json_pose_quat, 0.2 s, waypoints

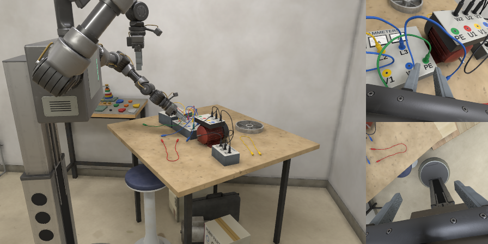R 311 55 524, 0 0 -100, 0 -100 0, 110. L 544 506 126, 76 -13 -63, -14 -99 4, 28. Base. Camera 366 -1183 709, 10 94 -34, 99 -10 0
{"right": {"position": [0.311, 0.055, 0.524], "rotation": [0.000, -1.000, -0.001, 0.000], "gripper": 0.110}, "left": {"position": [0.544, 0.506, 0.126], "rotation": [0.047, 0.902, -0.053, 0.426], "gripper": 0.028}, "base": [0.000, 0.000, 0.000]}

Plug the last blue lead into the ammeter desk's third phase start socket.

{"right": {"position": [0.312, 0.054, 0.524]}, "left": {"position": [0.522, 0.510, 0.133], "rotation": [0.059, 0.936, -0.034, 0.345]}}
